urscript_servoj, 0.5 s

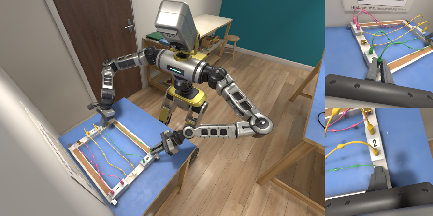R joints 67 52 -76 105 -125 76 58, 514 -235 36, 41 -2 -91, -6 -100 0, 0. L joints 65 64 -87 122 -151 29 49, 480 135 73, 67 -53 -53, -62 -78 0, 10. Torso joints 373. Base. Camera 736 403 741, -55 -44 -71, -62 79 -1
servoj([1.1773, 0.9031, -1.3313, 1.8348, -2.1744, 1.3277, 1.0043]) # right
rq_move(255) # right
servoj([1.1300, 1.1129, -1.5234, 2.1351, -2.6319, 0.5080, 0.8502]) # left
rq_move(231) # left
set_torso([0.373])
set_base([0.000, 0.000, 0.0000])

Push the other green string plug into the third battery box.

servoj([1.1799, 0.9007, -1.3304, 1.8310, -2.1711, 1.3299, 1.0016]) # right
rq_move(254) # right
servoj([0.9786, 1.0833, -1.4534, 2.0905, -2.7548, 0.4778, 0.8762]) # left
rq_move(254) # left
set_torso([0.371])
